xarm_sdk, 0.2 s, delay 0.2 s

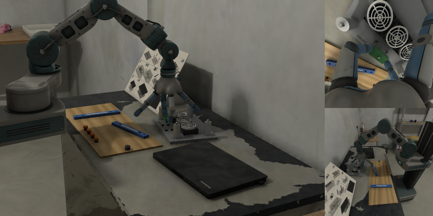R 586 -41 70, 0 0 -100, -30 -95 0, 51, tips 0 -35 158, 124 0 138, 0 35 159, -124 0 138. Base. Camera -310 -1392 641, 51 80 -32, 84 -54 1
arm.set_servo_cartesian([585.8, -40.8, 69.8, 179.8, 0.2, -17.7])
arm.set_gripper_position(272)
arm.move_thumb(0.0, -35.2, 158.0)
arm.move_index(124.5, 0.0, 137.7)
arm.move_middle(0.0, 35.2, 158.6)
arm.move_ring(-124.0, 0.0, 138.1)
base.move(0.0, 0.0, 0.0)

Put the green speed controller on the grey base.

arm.set_servo_cartesian([585.6, -41.2, 67.0, 179.9, 0.0, -17.7])
arm.set_gripper_position(193)
arm.move_thumb(0.0, -29.4, 156.3)
arm.move_index(124.7, 0.0, 138.1)
arm.move_middle(0.0, 25.5, 155.7)
arm.move_ring(-123.7, 0.0, 137.4)
